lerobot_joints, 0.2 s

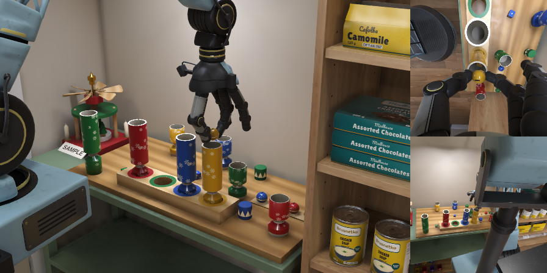R joints 8 23 -5 119 3 39 -5, 602 -114 236, -1 0 -100, 99 -17 -1, 22, tips 0 -24 175, 30 95 177, 0 21 177, -30 95 176. Torso joints 548. Camera -440 -733 717, 79 49 -38, 52 -85 -1
{"j1.pos": 7.8, "j2.pos": 23.4, "j3.pos": -4.8, "j4.pos": 118.6, "j5.pos": 2.9, "j6.pos": 38.5, "j7.pos": -4.9, "grip.pos": 14, "thumb_x.pos": 0.0, "thumb_y.pos": -23.5, "thumb_z.pos": 175.0, "index_x.pos": 30.3, "index_y.pos": 94.6, "index_z.pos": 176.6, "middle_x.pos": 0.0, "middle_y.pos": 21.3, "middle_z.pos": 176.5, "ring_x.pos": -30.3, "ring_y.pos": 94.6, "ring_z.pos": 176.3, "t1.pos": 548.0}

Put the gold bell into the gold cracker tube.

{"j1.pos": 8.0, "j2.pos": 23.5, "j3.pos": -4.7, "j4.pos": 118.7, "j5.pos": 3.0, "j6.pos": 38.4, "j7.pos": -5.1, "grip.pos": 4, "thumb_x.pos": 0.0, "thumb_y.pos": -11.1, "thumb_z.pos": 170.8, "index_x.pos": 30.3, "index_y.pos": 94.2, "index_z.pos": 176.8, "middle_x.pos": 0.0, "middle_y.pos": 3.3, "middle_z.pos": 170.0, "ring_x.pos": -30.3, "ring_y.pos": 94.2, "ring_z.pos": 176.4, "t1.pos": 548.0}
